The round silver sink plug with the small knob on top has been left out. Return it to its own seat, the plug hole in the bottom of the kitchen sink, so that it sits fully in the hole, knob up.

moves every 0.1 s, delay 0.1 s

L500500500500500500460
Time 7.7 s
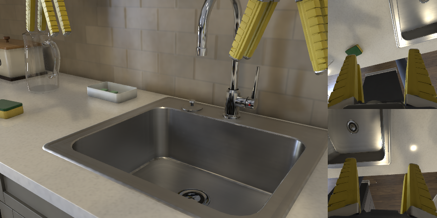C519 R549522372500600500567500426110e534483289 L433518452500600500567500426110e359470495

L505502502500500500460
L513506505501500499460
L525511509502500498500
L537516513503500497460
L545520516504500496460
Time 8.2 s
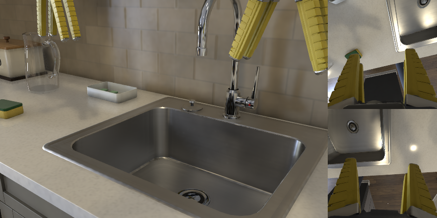C519 R549522372500600500567500426110e534483289 L441522454502600502567500426094e363471495

L548521518504499495460
L548520518504499495468
L548521518504500495500
L548521517504500495500e532521497
L548521517504500495500
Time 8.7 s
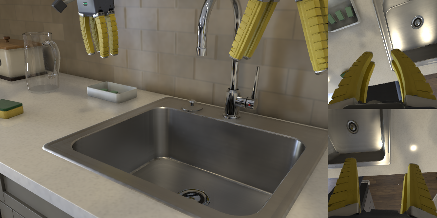C519 R549522372500600500567500426110e534483289 L466533463508599508567501426043e381478494

L548521518505500495500
L549520518505500495500
L549520518504499494500
L548521517504499494500
L547521518505500495500
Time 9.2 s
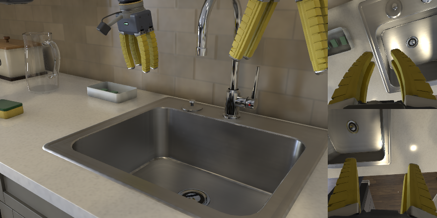C519 R549522372500600500567500426110e534483289 L493544472515598515568500427043e399489490

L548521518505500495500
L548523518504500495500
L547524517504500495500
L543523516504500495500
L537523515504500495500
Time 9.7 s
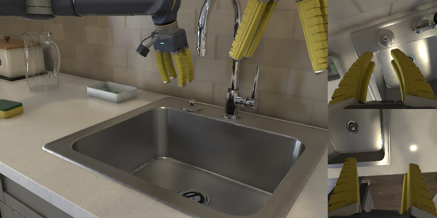C519 R549522372500600500567500426110e534483289 L518556481521596520568500427043e418499481

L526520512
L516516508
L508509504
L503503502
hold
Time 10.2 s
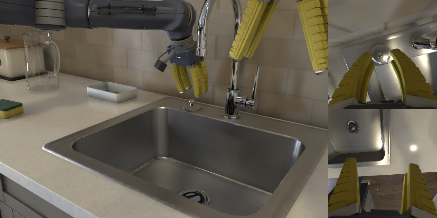C519 R549522372500600500567500426110e534483289 L528564486524594523568500427043e427506474

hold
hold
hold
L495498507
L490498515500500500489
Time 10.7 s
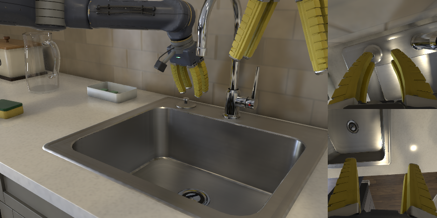C519 R549522372500600500567500426110e534483289 L528564486525594523568500427043e427506474

L490505520
L493514518
L499519512
L502518508
L504514503
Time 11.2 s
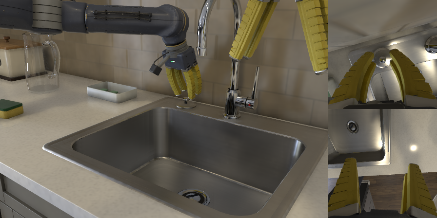C519 R549522372500600500567500426110e534483289 L525570494525594523568500427033e424508476

L502510502
hold
hold
hold
L500500500500500500467
hold
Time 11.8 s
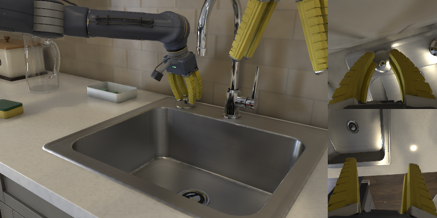C519 R549522372500600500567500426110e534483289 L525573495525594523568500427033e425511475

hold
hold
hold
hold
L501500500
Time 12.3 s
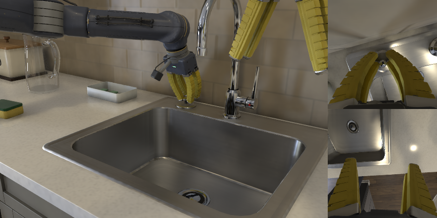C519 R549522372500600500567500426110e534483289 L525573495525594523568500427017e425511475

L500493499
L500486498
L498483495
L497485491
L498491493
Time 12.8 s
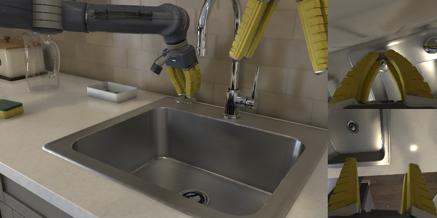C519 R549522372500600500567500426110e534483289 L525567493525594523568500427015e424508476

hold
hold
hold
L495499492
L489499482
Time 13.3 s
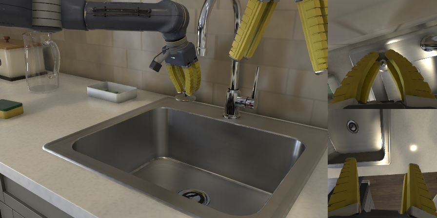C519 R549522372500600500567500426110e534483289 L524566492525594523568500427015e423507476

L482501469
L478504458
L478509452
L480513450
L486519449
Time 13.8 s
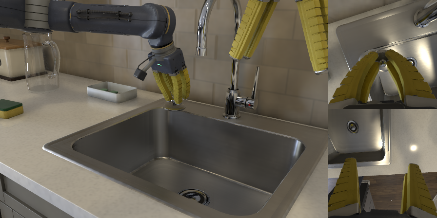C519 R549522372500600500567500426110e534483289 L514568472526594524568500427015e416508481

L491525450
L499530452
L505533456
L511537460
L516539464500500500500
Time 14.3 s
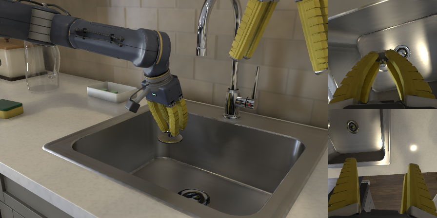C519 R549522372500600500567500426110e534483289 L512583447525594523568500427015e421515476

L520541468
L523542473
L523541480
L520539485e517521473
L514533491
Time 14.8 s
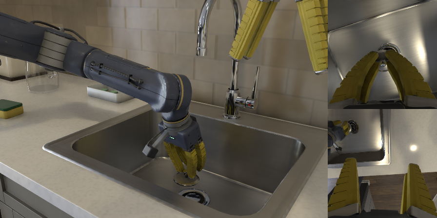C519 R549522372500600500567500426110e534482289 L523605432524594523569500427015e434530460

L508526495
L503517499
L500510501
L500504501
hold
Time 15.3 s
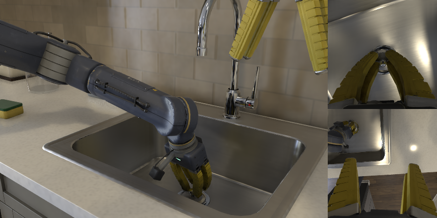C519 R549522372500600500567500426110e534483289 L526616430525594523568500427015e437536453

hold
L502501500
L503501500500500500525
hold
hold
hold
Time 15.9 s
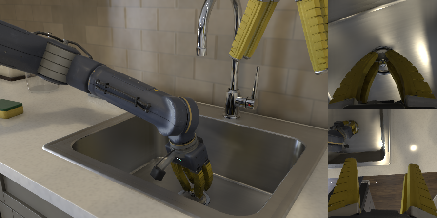C519 R549522372500600500567500426110e534483289 L527616430525594523568500427022e437536453

hold
hold
L500499500500500500540
L499493500500500500540
L498484499500500500540
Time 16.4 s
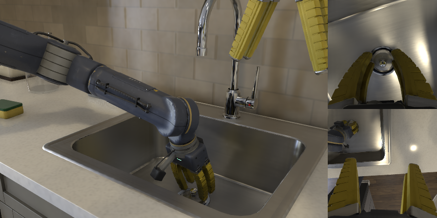C519 R549522372500600500567500426110e534483289 L527616430525594523568500427051e437536453

L494472499500500500540
L489463499500500500533
L483456500
L478454500e490470524
L474454501
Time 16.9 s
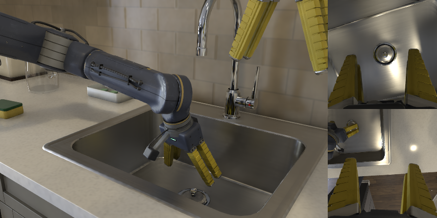C519 R549522372500600500567500426110e534483289 L522600430526594523568499427110e434529460

L471456502
L471458502
L473461502
L480470501
L487480501
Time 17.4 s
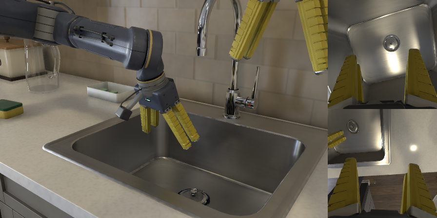C519 R549522372500600500567500426110e534483289 L508576431526594523568499427110e427513473

L494490501
hold
hold
hold
hold
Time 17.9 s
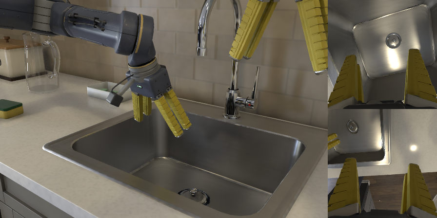C519 R549522372500600500567500426110e534483289 L504571431525594523568500427110e425508475

hold
hold
hold
hold
hold
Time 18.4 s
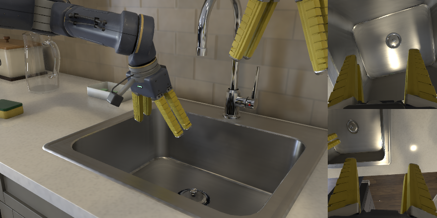C519 R549522372500600500567500426110e534483289 L504571431525594523568500427110e425508475

hold
hold
hold
hold
hold
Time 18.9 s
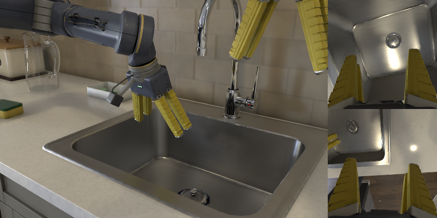C519 R549522372500600500567500426110e534483289 L504571431525594523568500427110e425508475

done
